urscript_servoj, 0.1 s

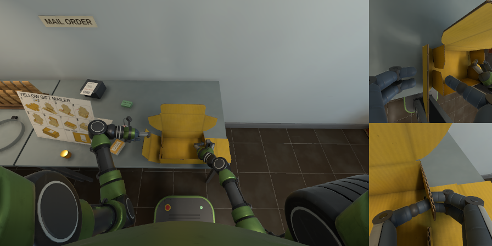R joints -12 -20 92 66 -29 38, 476 -118 34, 80 -6 -60, -7 -100 1, 0, tips 0 -7 125, 12 6 128, -12 7 131. L joints 24 -3 101 67 -109 75, 458 213 147, 24 -42 -87, -9 -91 41, 48, tips 0 33 130, 12 -31 130, -12 -32 131. Torso joints 716. Base. Head 0 60. Camera 95 1 925, 50 0 -87, 0 -100 0
servoj([-0.2099, -0.3533, 1.6010, 1.1518, -0.5062, 0.6552]) # right
rq_move(255) # right
set_thumb([0.000, -0.007, 0.125]) # right
set_index([0.012, 0.006, 0.128]) # right
set_middle([-0.012, 0.007, 0.131]) # right
servoj([0.4257, -0.0459, 1.7600, 1.1778, -1.8958, 1.3052]) # left
rq_move(159) # left
set_thumb([0.000, 0.033, 0.130]) # left
set_index([0.012, -0.031, 0.130]) # left
set_middle([-0.012, -0.032, 0.131]) # left
set_torso([0.716])
set_base([0.000, 0.000, 0.0000])
set_head([-0.0017, 1.0476])

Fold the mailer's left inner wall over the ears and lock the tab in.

servoj([-0.2135, -0.3446, 1.5650, 1.2289, -0.4816, 0.5652]) # right
set_thumb([0.000, 0.009, 0.114]) # right
set_index([0.012, -0.007, 0.120]) # right
set_middle([-0.012, -0.010, 0.120]) # right
servoj([0.5686, -0.0177, 1.6940, 1.1518, -1.9277, 1.2111]) # left
rq_move(158) # left
set_index([0.012, -0.032, 0.130]) # left
set_middle([-0.012, -0.031, 0.131]) # left
set_base([0.000, 0.000, 0.0001])
